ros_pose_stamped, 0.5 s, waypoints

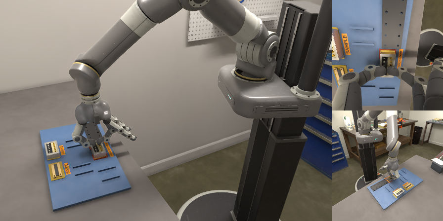R 622 97 925, -4 -1 -100, -95 -30 4, 1, tips 0 -16 158, 30 121 160, 0 8 160, -30 123 159. Base. Camera 514 966 1566, -13 -85 -51, -99 12 4
pose: {position: {x: 0.6219, y: 0.0970, z: 0.9247}, orientation: {x: 0.806, y: -0.592, z: -0.013, w: 0.013}}
gripper: {position: 0.0012}
thumb: {thumb_x: 0.0000, thumb_y: -0.0162, thumb_z: 0.1579}
index: {index_x: 0.0303, index_y: 0.1213, index_z: 0.1601}
middle: {middle_x: 0.0000, middle_y: 0.0082, middle_z: 0.1600}
ring: {ring_x: -0.0303, ring_y: 0.1230, ring_z: 0.1586}
base: {forward: 0.0000, left: 0.0000, turn_left: 0.000}

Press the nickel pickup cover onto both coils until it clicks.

pose: {position: {x: 0.6214, y: 0.0930, z: 0.9147}, orientation: {x: 0.806, y: -0.592, z: 0.005, w: -0.006}}
gripper: {position: 0.0003}
thumb: {thumb_x: 0.0000, thumb_y: -0.0122, thumb_z: 0.1571}
index: {index_x: 0.0303, index_y: 0.1248, index_z: 0.1566}
middle: {middle_x: 0.0000, middle_y: 0.0056, middle_z: 0.1594}
ring: {ring_x: -0.0303, ring_y: 0.1251, ring_z: 0.1564}
base: {forward: 0.0001, left: 0.0000, turn_left: 0.000}
